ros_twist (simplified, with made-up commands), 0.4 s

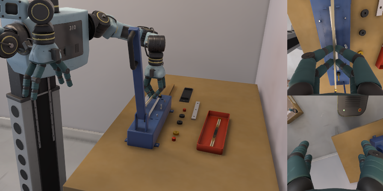R 329 -261 305, 0 0 -100, 0 100 0, 112, tips 19 -66 131, 19 66 131, -19 66 131, -19 -66 131. L 383 243 136, 0 0 -100, 97 22 0, 0, tips 19 6 131, 19 -10 131, -19 -9 131, -19 7 131. Base. Camera 1034 -813 640, -51 77 -38, 82 57 3

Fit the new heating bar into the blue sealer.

right_twist: {linear: {x: 0.000, y: 0.000, z: 0.000}, angular: {x: 0.00, y: 0.00, z: 0.00}}
right_gripper: {position: 0.112}
right_thumb: {thumb_x: 0.000, thumb_y: 0.000, thumb_z: 0.000}
right_index: {index_x: 0.000, index_y: 0.000, index_z: 0.000}
right_middle: {middle_x: 0.000, middle_y: 0.000, middle_z: 0.000}
right_ring: {ring_x: 0.000, ring_y: 0.000, ring_z: 0.000}
left_twist: {linear: {x: 0.002, y: 0.065, z: 0.004}, angular: {x: 0.03, y: -0.10, z: 0.02}}
left_gripper: {position: 0.000}
left_thumb: {thumb_x: 0.000, thumb_y: 0.000, thumb_z: 0.000}
left_index: {index_x: 0.000, index_y: 0.000, index_z: 0.000}
left_middle: {middle_x: 0.000, middle_y: 0.000, middle_z: 0.000}
left_ring: {ring_x: 0.000, ring_y: 0.000, ring_z: 0.000}
cmd_vel: {linear: {x: 0.000, y: 0.000}, angular: {z: 0.000}}
